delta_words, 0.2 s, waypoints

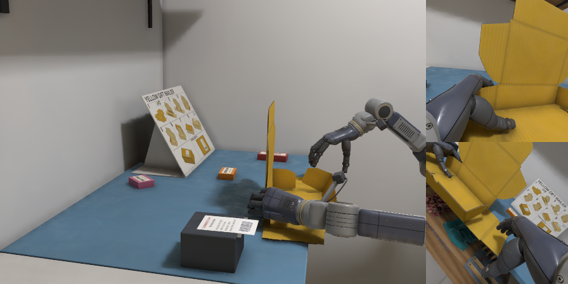R 375 373 1392, -21 98 -2, -97 -21 -10, 90, tips 15 -6 124, 21 99 125, 4 99 126, -13 100 122, -28 99 105. L 152 404 1104, -17 51 84, 88 46 -10, 56, tips 26 -1 125, 21 -70 127, 3 -74 125, -12 -85 122, -27 -87 109. Base. Camera 1253, 0 21 98, 100 -1 0

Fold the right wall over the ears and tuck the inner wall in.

R left 2 down 1 away 1 tipaway 0t500501500i500500500m500499500r500500500l500501500 L right 1 down 17 away 6 tipnear 1 tipleft 2 close 4t465504495i500504500m501513496r500500500l500500500 B500500500
